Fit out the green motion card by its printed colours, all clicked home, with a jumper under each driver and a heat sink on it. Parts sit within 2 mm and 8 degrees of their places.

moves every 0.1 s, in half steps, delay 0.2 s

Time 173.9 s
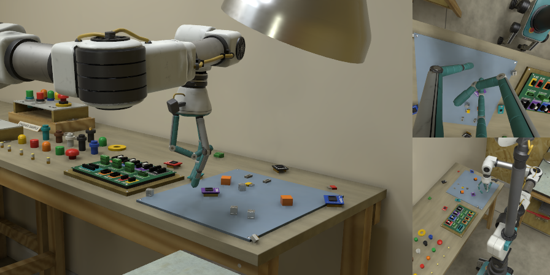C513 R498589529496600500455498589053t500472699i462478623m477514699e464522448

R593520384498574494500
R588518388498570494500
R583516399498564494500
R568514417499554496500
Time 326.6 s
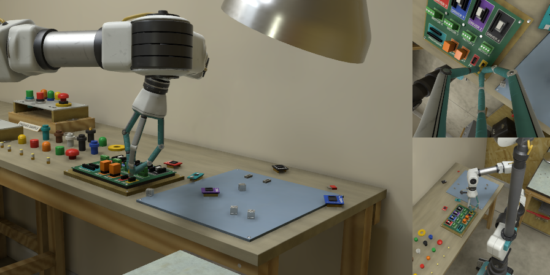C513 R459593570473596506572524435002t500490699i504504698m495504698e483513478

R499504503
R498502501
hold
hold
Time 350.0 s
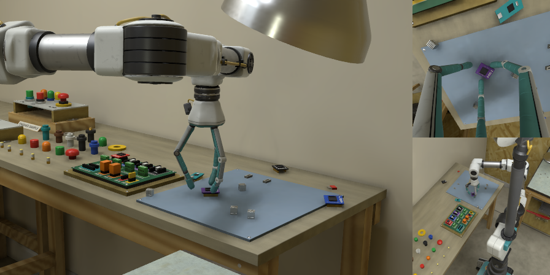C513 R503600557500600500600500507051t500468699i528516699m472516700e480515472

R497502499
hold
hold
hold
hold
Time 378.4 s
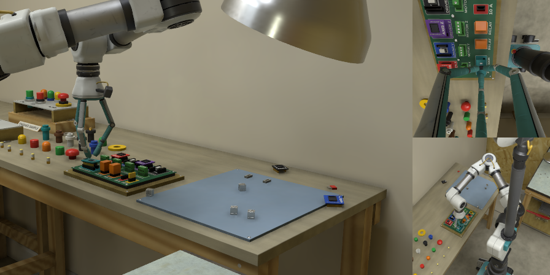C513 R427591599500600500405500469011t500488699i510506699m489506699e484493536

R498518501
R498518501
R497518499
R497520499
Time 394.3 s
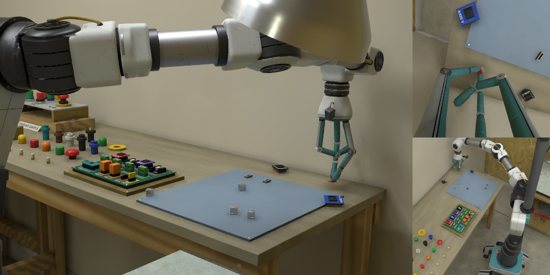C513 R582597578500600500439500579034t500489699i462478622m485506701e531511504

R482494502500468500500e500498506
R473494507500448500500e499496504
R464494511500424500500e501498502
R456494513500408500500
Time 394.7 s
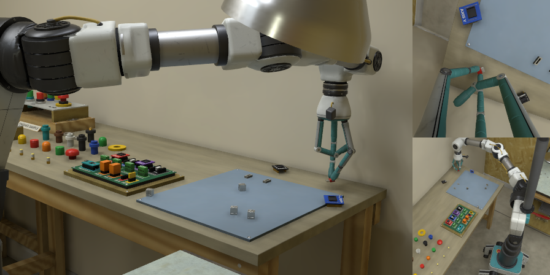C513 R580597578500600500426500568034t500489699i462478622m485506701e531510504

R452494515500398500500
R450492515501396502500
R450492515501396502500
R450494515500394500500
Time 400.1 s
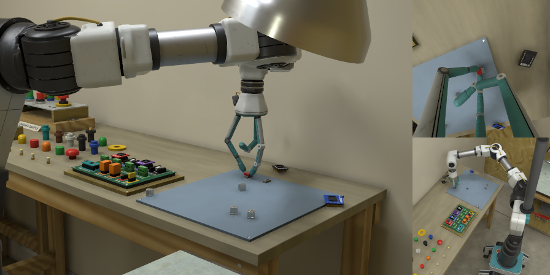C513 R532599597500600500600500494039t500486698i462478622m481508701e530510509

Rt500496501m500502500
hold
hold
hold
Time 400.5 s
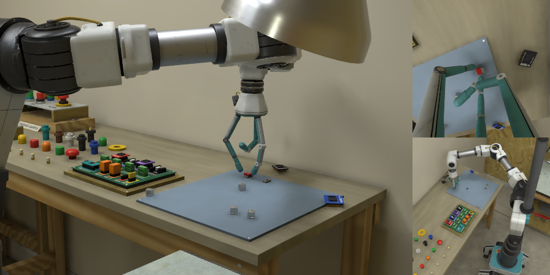C513 R532599597500600500600500494046t500478699i462478622m481511700e530510509

R497496497503502497500
R497498497506504494500
R493498492517508483500
R492500488529514473500
R488502483544522461500
R486504479554526453500
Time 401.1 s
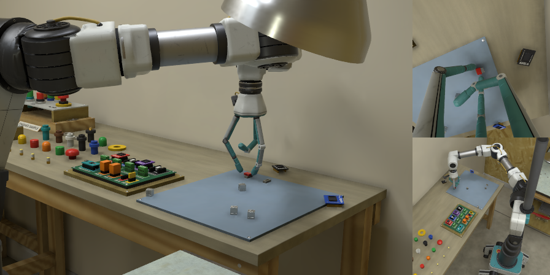C513 R532599596506600506599494491046t500478699i462478622m481511700e531510502

R483506483557526450500
R482506485554524453500e503510461
R484506491545520461500e502512487
R487504494536516470500e501512502
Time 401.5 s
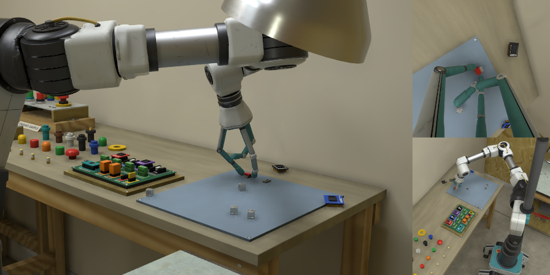C513 R532600595536588532592473471046t500478699i462478622m481511700e532510490

R492502496523512481500
R496498499513508489500
Rt500499500
hold
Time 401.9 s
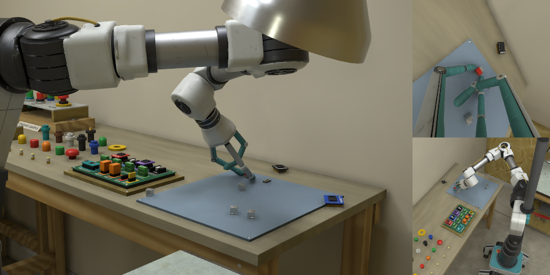C513 R532600595553572544583465456046t500478699i462478622m481511700e532512491

hold
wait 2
R497498499t500506500m506497500
hold
Rt500505500m506496500
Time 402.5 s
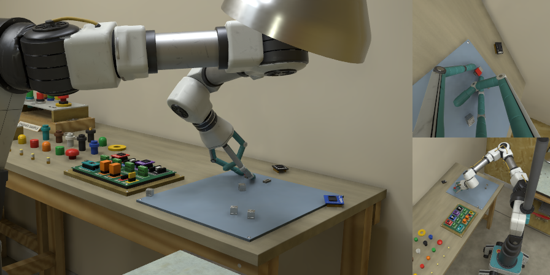C513 R532600595555571545582465455046t500478699i462478622m481511700e532512491

Rm504497499
Rt500504500m506495499
Rt500506500m507494498
Rm507493498
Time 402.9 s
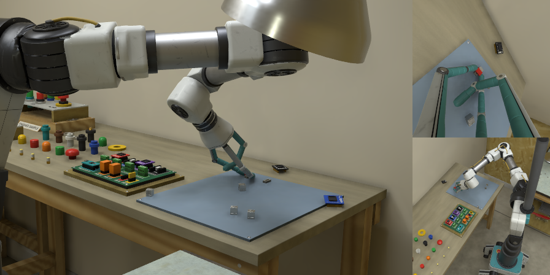C513 R532600595555571545582465455039t500483700i462478622m487509700e532512491

Rt500507498m506492497
Rt500508497m506490496
Rt500507497m505489496
hold
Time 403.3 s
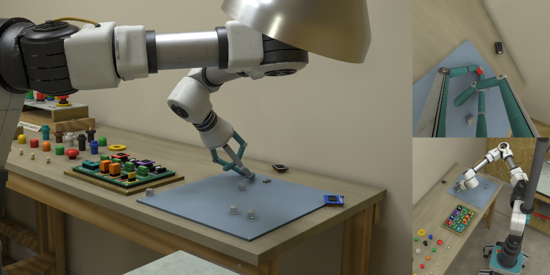C513 R532600595555571545582465455037t500484700i462478622m488509700e532512491

hold
hold
R497494499
R497492499
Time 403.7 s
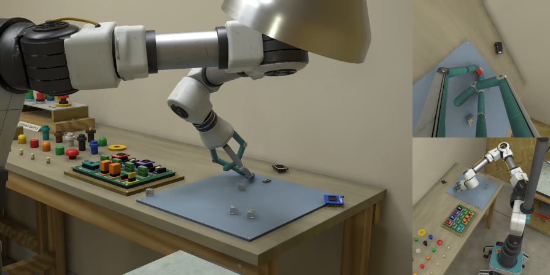C513 R532600595555571545582465455037t500484700i462478622m487507700e532512491

R497484499
R497476499
R497472499
R497474499
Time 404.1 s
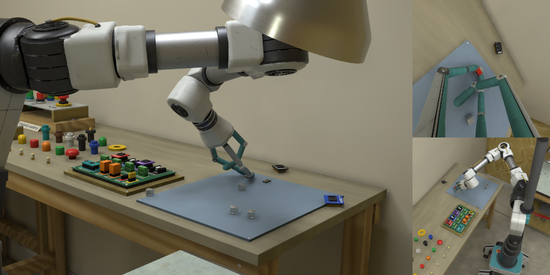C513 R532599595555571545582465455037t500484700i462478622m487507700e532511491

R497482499
R498488501
hold
hold
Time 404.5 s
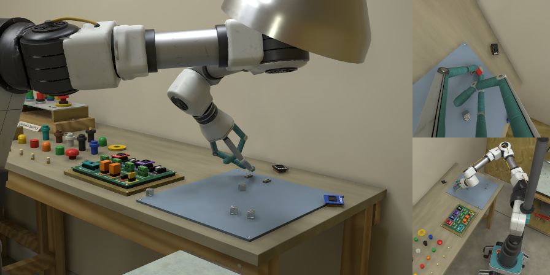C513 R532595594555571545582465455037t500484700i462478622m487507700e532510490

R496496499
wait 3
R497498499501502504500
R499496498503504509500
R502496499511512524500
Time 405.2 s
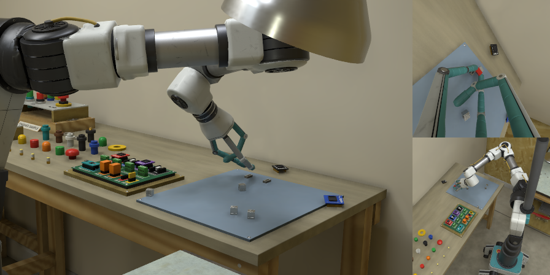C513 R532595595555571545582465455037t500484700i462478622m487507700e532510489

R504494499516520539500
R506494498520532557500
R508492497520540569500
R508492499517548577500e499514454
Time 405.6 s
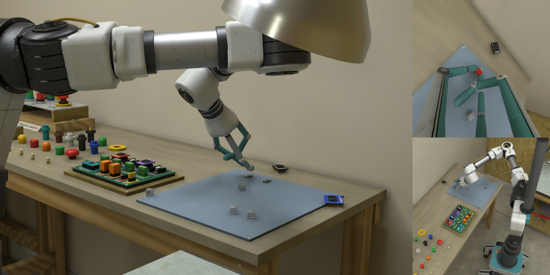C513 R532595594544578545581487443037t500484700i462478622m487507700e533512483

R511492500513550580500e499510460
R509494501509552580500
R509494501504554577500
R509494501496556578500
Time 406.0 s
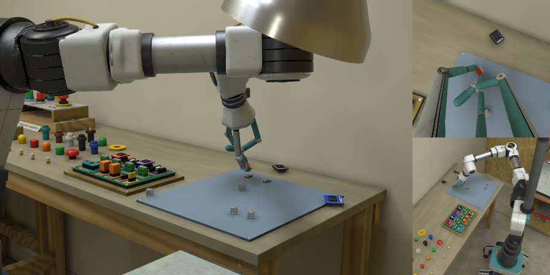C513 R532595594517589543557527422037t500484700i462478622m487507700e532514476

R509496501491556575500
R509496501485554571500
R506498500483550565500
R503496501483540553500
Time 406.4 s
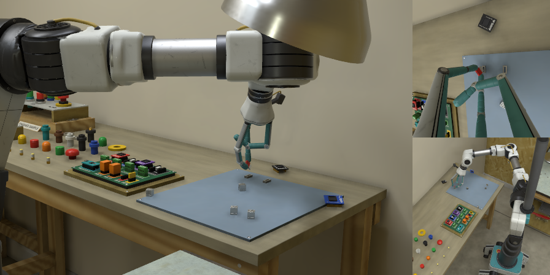C513 R533595594488592538510539409037t500484700i462478622m487507700e533517478

R503498501486530539500
R500504500490520525500
R497512499494512513500
R497516499
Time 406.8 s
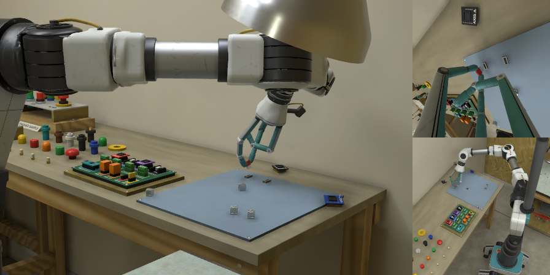C513 R533595594470589534480529406037t500484700i462478622m487507700e533518483

R497514499
R497508499
hold
hold
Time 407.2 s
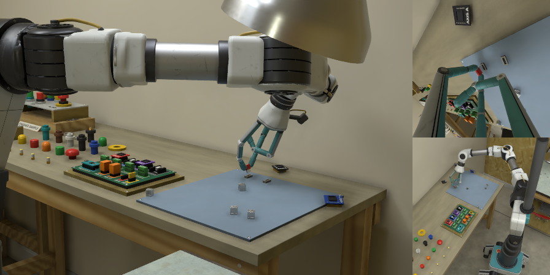C513 R533598594469589534477528407037t500484700i462478622m487507700e533519483

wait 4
R499498496
R499500496
R499502496
R499504498
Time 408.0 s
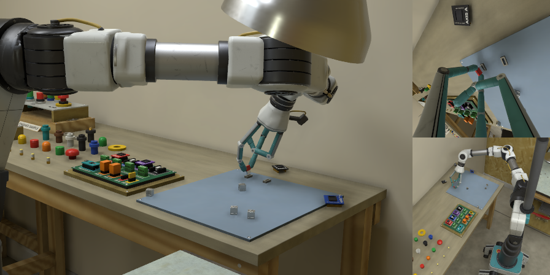C513 R533598594469589534478528407037t500484700i462478622m487507700e533520483

hold
R497500499
R496498499501500502500
R495498498501500504500
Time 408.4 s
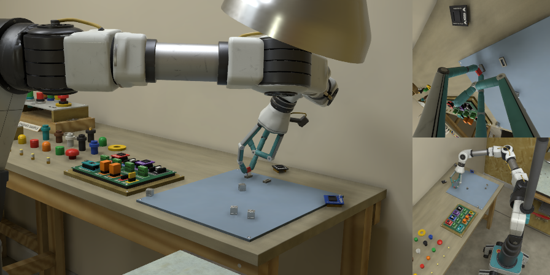C513 R533599594469589534478528407038t500484700i462478622m487507700e533520483

R497500497503502509500
R499500496505502513500
R501502496509502518500
R501504496511502524500
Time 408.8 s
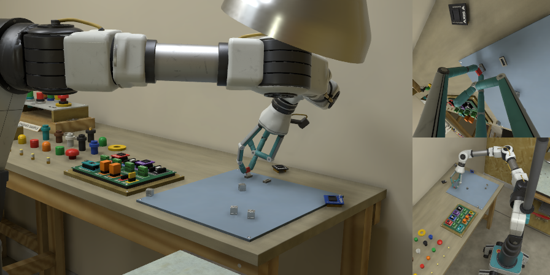C513 R533600593465587535476528407037t500484700i462478622m487507700e533521482

R504506494513502530500
R506506494513502531500
R506506494512500528500e498524507
R503506497511500519500
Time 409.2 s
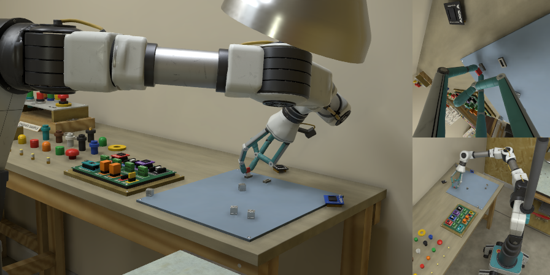C513 R533600593452577541470530409038t500483700i462478622m487507699e533525481

R501502497506500511500
R499504498
hold
hold
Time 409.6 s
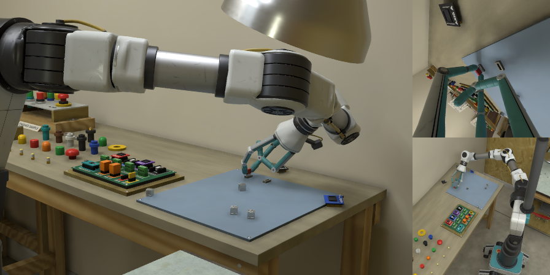C513 R533601593445571545467531411038t500483700i462478622m487507700e533527482

hold
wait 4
Rt500495499m495503499
Rt500496499m496502499
Rt500496499m496503499
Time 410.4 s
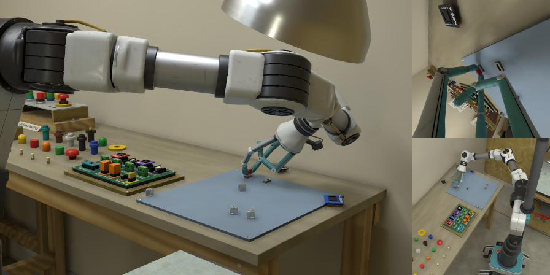C513 R533601593445571545467531411038t500483700i462478622m486507700e533528482

Rt500496500m496503500
Rt500498501m498502501
hold
Rt500501500
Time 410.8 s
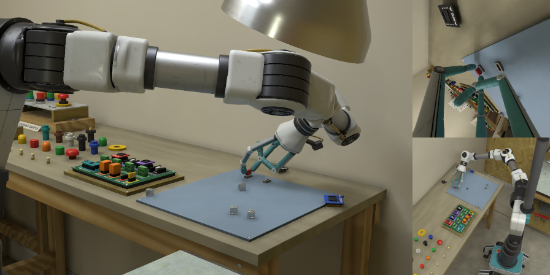C513 R533601593445571545467531411046t500477699i462478622m481510698e533528482

Rt500501500
hold
hold
hold
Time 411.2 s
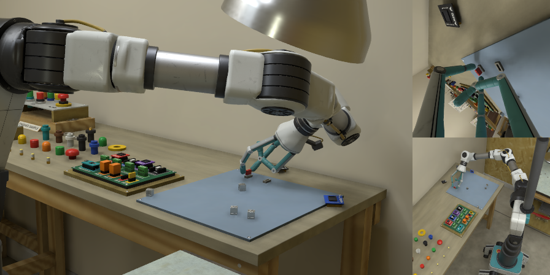C513 R533601593445571545467531411046t500478699i462478622m481511699e533528482

hold
Rt500501500i501501507m501500500
R497496499501498497500t500498500i542525569m499501500
R496494501501494491500t500498500i555532574
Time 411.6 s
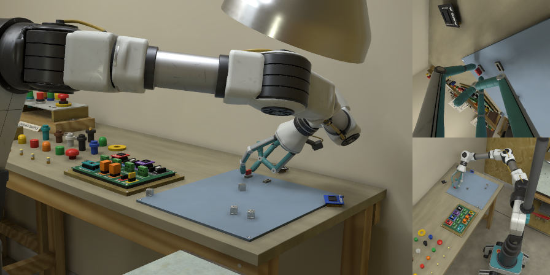C513 R533601593445571545467531411046t500478700i462478622m481511699e533528482

R494486502502482476500i551529550
R491480505502468459500i525514514
R491478505499452443500i520510507
R488474508496438434500i516508504
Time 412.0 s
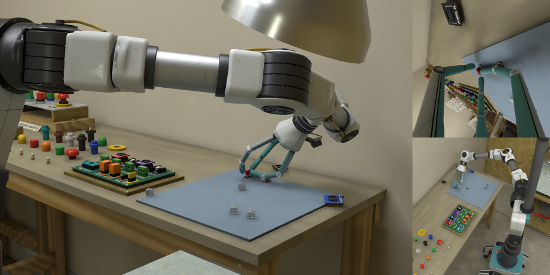C513 R533600593449575542476534409025t500476700i508506696m480512699e533525483

R485468512492428431500i511505502
R483466512487424433500i502501500e495446570
R483468512483424440500i495498499e491446577
R485470512479430448500i494497499
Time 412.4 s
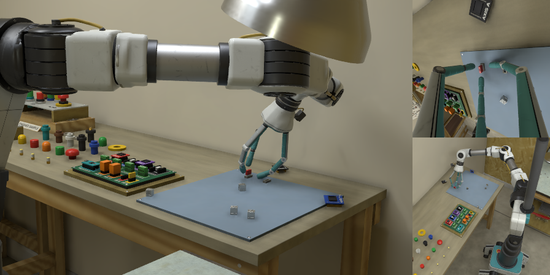C513 R533597594470592524525532409040t500476700i527515701m480512699e533517491

R488478508479440459500i496498499
R491482505482454468500
R492488503489470481500
R494492500494484489500
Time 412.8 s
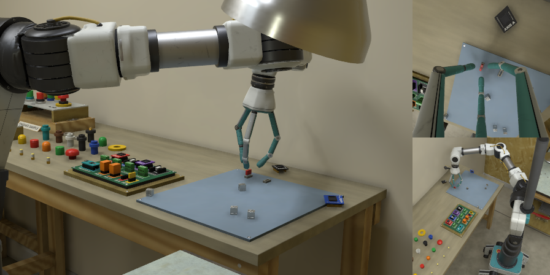C513 R532593594494600505567508426035t500476700i521512700m480512699e531509503

hold
R497496499
hold
hold
